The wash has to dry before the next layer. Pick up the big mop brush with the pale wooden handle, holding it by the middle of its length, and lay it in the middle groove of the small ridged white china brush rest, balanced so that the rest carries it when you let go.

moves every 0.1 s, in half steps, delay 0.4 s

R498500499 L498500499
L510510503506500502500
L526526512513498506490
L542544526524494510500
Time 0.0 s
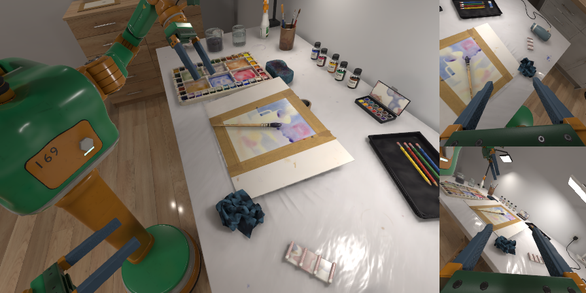C548 R448594288564508576572461443080e365607262 L481579389544574450462465414080e417568420

L554558542537490516472
L558564556545490518500
L558560564548490519480
L554548563547490517500
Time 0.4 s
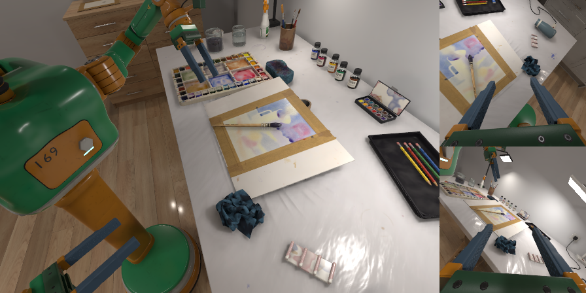C548 R447594288564508576572461443080e365607262 L485582391542579455464469412070e419567421

L548534555542490513500
L539524542533492508500
L528514530524494505500
L518506516514496502500
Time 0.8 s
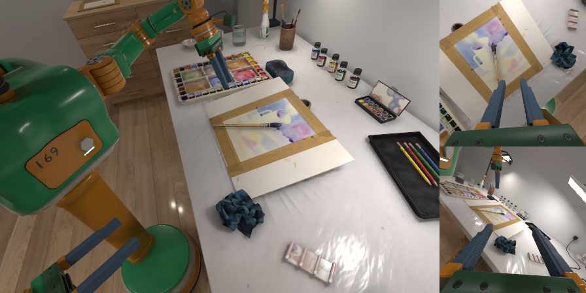C548 R448594288564508576572461443080e365607262 L497595403531594484473493404029e430560421

hold
hold
hold
hold
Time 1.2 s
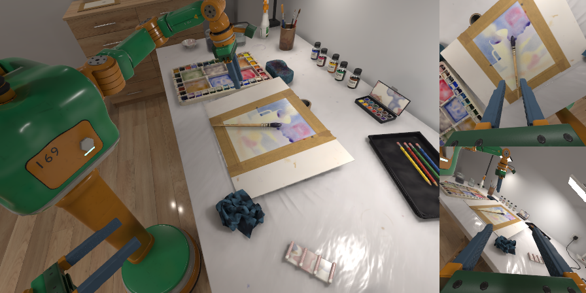C548 R448594288564508576572461443080e365607262 L505600410523597505477511403029e442557418

hold
L496498499
hold
hold
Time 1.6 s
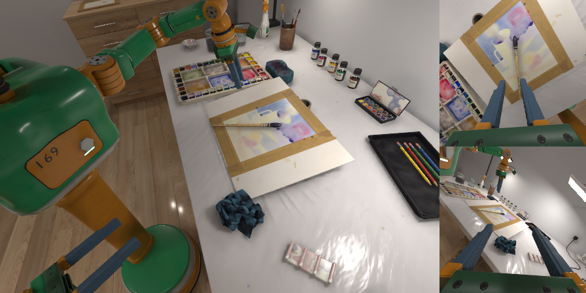C548 R448594288564508576572461443080e365607262 L506600411524597507478512403029e444557418

L496498499
R496504499 L496502499e502508501
R499512497e500512500 L496510499e502518501
R499524497e500524500 L498524499e502526501
R498536499e500536500 L498536499e500534500
R496546499e499544502 L498544499e498542499
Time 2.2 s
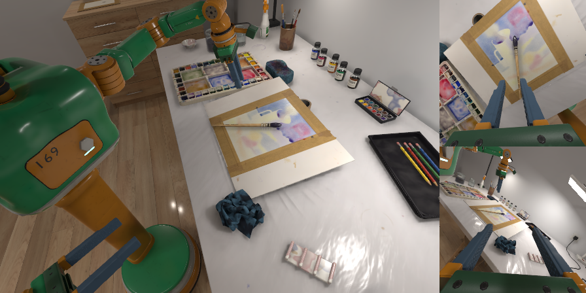C548 R448594288564508576572461443080e365607262 L505600411524597507478512403029e443557418

R496554499e498546506 L496554499e497544501
R498550499e499542504 L496548499e497542501
R498542499e500540500 L498538499e500540500
R496538499e499540497 L498536499e500540500
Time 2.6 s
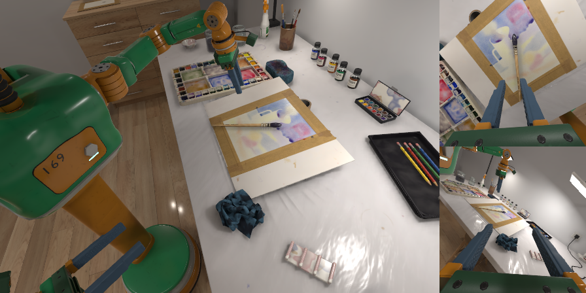C548 R448602287564508576572461443080e365614262 L505608411524597507478512403029e443565418

R496540499e499542497 L496540499e500542500
R498542499e500544500 L496540499e500544500
R498542499e500544500 L498540499e500544500
R498546499e500542500 L498544499e500544500
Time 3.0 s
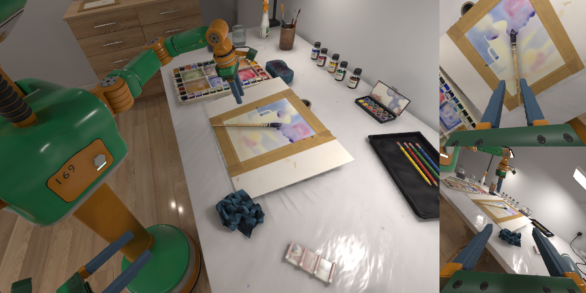C548 R448611288564508576572461443080e365621263 L505616411524597507478512403029e443572418

R496542499e500542500 L498540499e500542500
R496540499e500542500 L498538499e500542500
R498540499e500542500 L496540499e500542500
R498544499e500542500 L496542499e500542500
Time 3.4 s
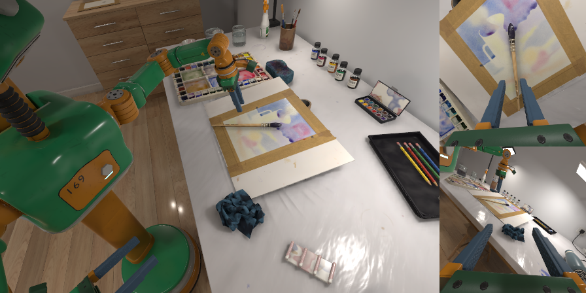C548 R448620288564508576572461443080e365630263 L505626411524597507478512403029e443581418

R498542499e500542500 L498540499e500542500
R496538499e501542498 L498538499e503542499
R497530497e502540494 L498530499e504542499
R499520497e502528494 L498518499e504530499
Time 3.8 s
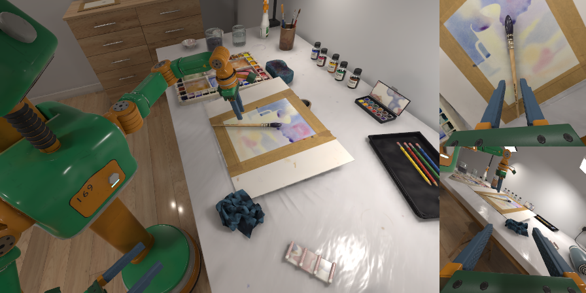C548 R448630288564508576572461443080e365641263 L505636411524597507478512403029e443592418

hold
hold
L498508499504498508500
L502516501507496513496
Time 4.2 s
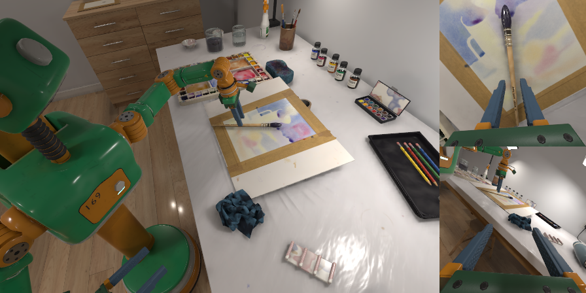C548 R448637287564508576572461443080e365648262 L505642411524597507478512403029e443599418

L504520501505496510500
R498500499 L502520501501498503496
L497518501
L497514501
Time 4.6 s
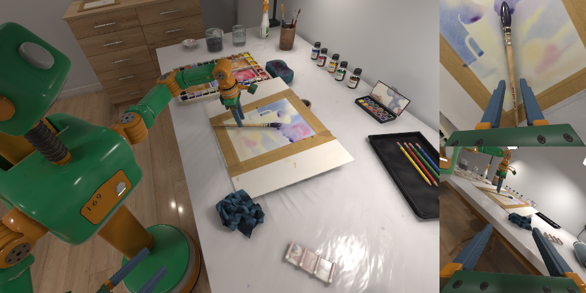C548 R448637287564508576572461443080e365649262 L505644411520598509478513403028e445600417

hold
L499502497
hold
L499500497500500500479
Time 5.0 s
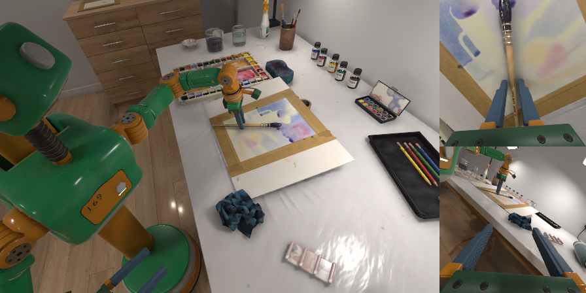C548 R448637287564508576572461443080e365649262 L506648412517598510479514403021e447601416

hold
hold
hold
hold
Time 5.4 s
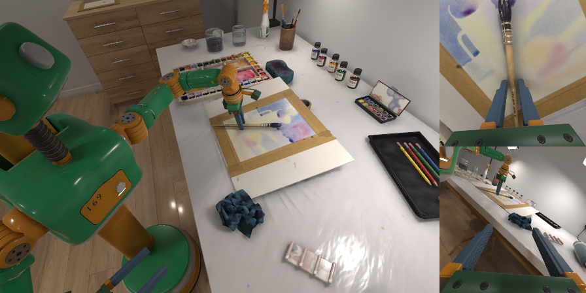C548 R448637287564508576572461443080e365649262 L506648412517598510479514403021e447601416

hold
L502478488501502498500
L504456472503508497500
L515448440506524494500
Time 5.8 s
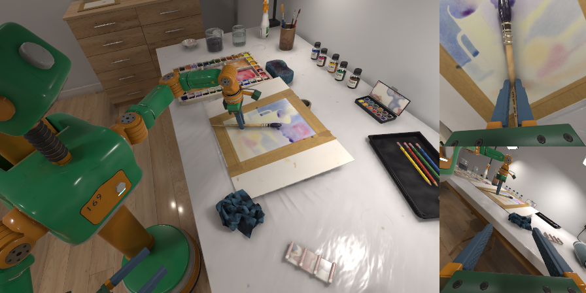C548 R448637287564508576572461443080e365649262 L506648411517598510479514403010e447601416

L525452407509542490500
L531462388510550487500
L535474381509552486500
L536482377507554485500
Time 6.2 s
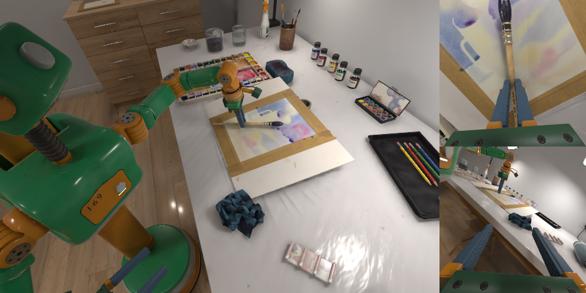C548 R448637288564508576572461443080e365649262 L507642407519598511475515404010e448600415

L537486373507556485500
L537490375509554484500
L537494375509554484500
L539496374507554483500e541498435
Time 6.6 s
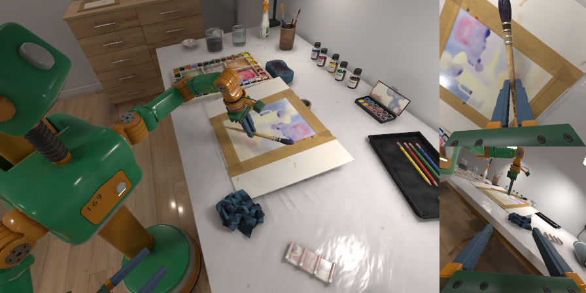C548 R448637287564508576572461443080e365649262 L515635384531594510445526421010e459600409

L539498376507554483500e535494433
L539500374508556481500
L539502374508556481500
L541506375508556481500
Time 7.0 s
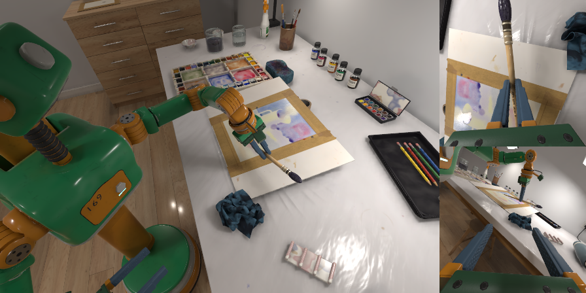C548 R448637287564508576572461443080e365649262 L525634354544590501421540453010e472600393

L540510376508556481500
L542514379508558481500
L539518387508556481500
R497500501 L535524402506552481500
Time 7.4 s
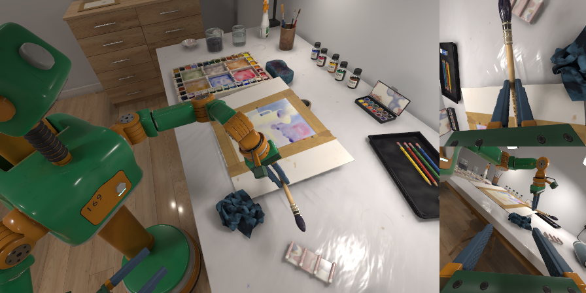C548 R448637287564508576572461443080e365649262 L534635328551585489414551491010e478600377

L531530420505544483500
L522532450504530489500
L514528475500516492500
L505518491
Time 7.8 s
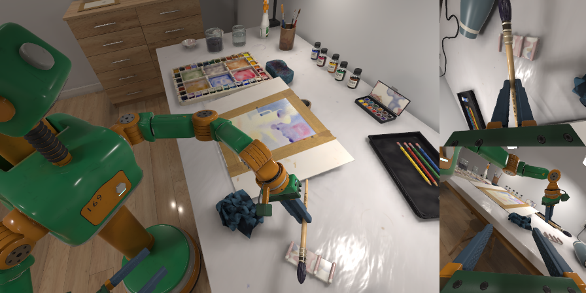C548 R448637287564508576572461443080e365649262 L541638307553582476422557524010e479601363

L501506498
hold
hold
hold
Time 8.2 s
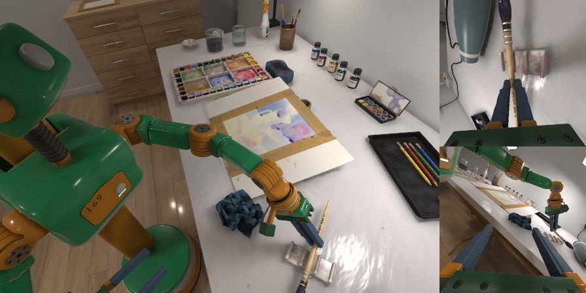C548 R448637287564508576572461443080e365649262 L546645297552579468432561540010e477603351

hold
L497498503
L496498505
hold
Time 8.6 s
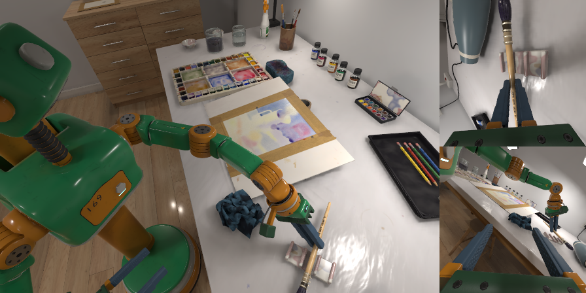C548 R448637287564508576572461443080e365649262 L546645297553579468432562540010e476604351

hold
L497500501
hold
L499508502
L499520504497500501500
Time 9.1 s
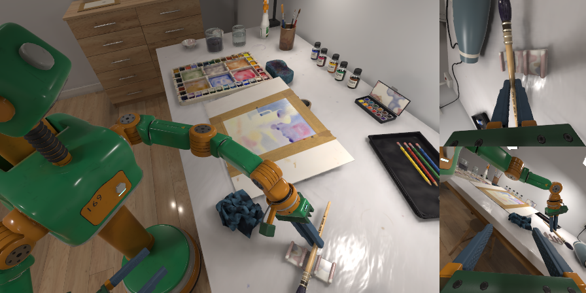C548 R448637287564508576572461443080e365649262 L546645297553579468432562540010e477604351

L498526506
L498522506497500501500
L497516503
L497512501
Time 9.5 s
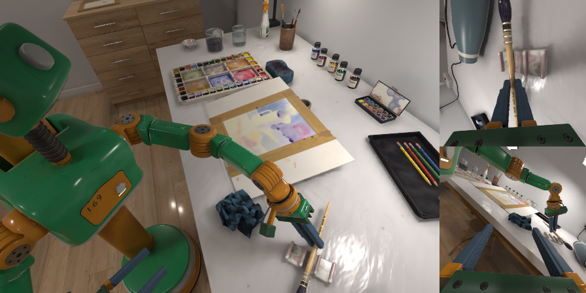C548 R448637287564508576572461443080e365649262 L546646297552579468432562540010e476604351

L497506501
hold
hold
L497500501500500500511
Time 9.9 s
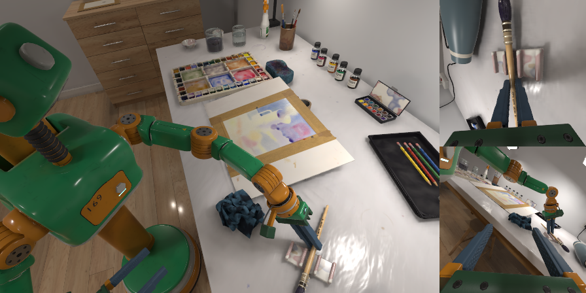C548 R448637287564508576572461443080e365649262 L546651298552579467431562539010e477606352

L497496503
L491484508
L484472512501500503505
L479448514
L474432515500500500531
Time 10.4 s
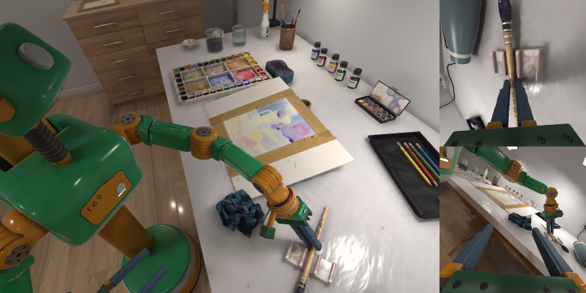C548 R448637287564508576572461443080e365649262 L546651298552578466432562539012e477607352

L474424515500500500500
L479424514499500502515
L484440510
L487460507
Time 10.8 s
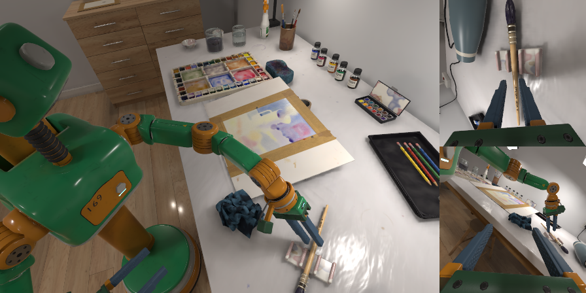C548 R448637287564508576572461443080e365649262 L544645299552579467431561539024e478604356

L492480504
L497492503
hold
hold
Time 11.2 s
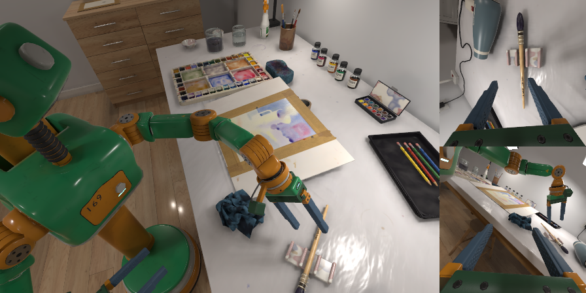C548 R448637287564508576572461443080e365649262 L540630302552579467431561539060e478598360

hold
hold
hold
hold
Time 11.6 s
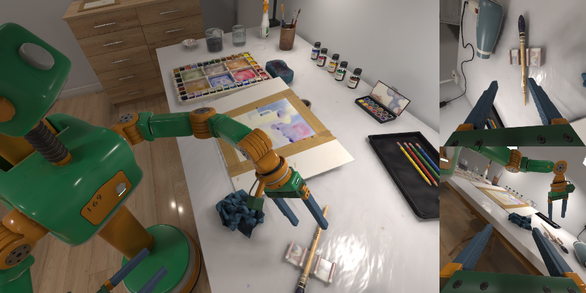C548 R448637287564508576572461443080e365649262 L539627302551579467431561539060e478596361

hold
hold
hold
hold
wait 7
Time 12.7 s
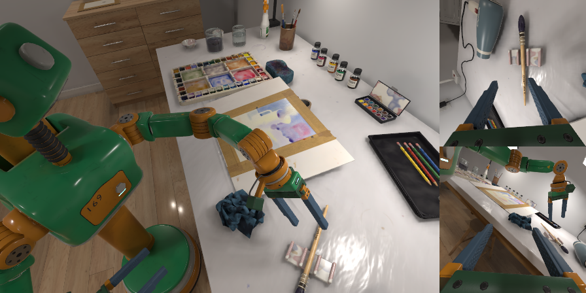C548 R448637287564508576572461443080e365649262 L539627302551579467431561539060e478596361

hold
hold
hold
hold
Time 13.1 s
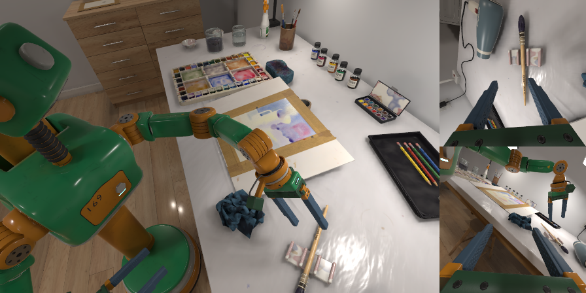C548 R448637287564508576572461443080e365649262 L539627302551579467431561539060e478596361

done
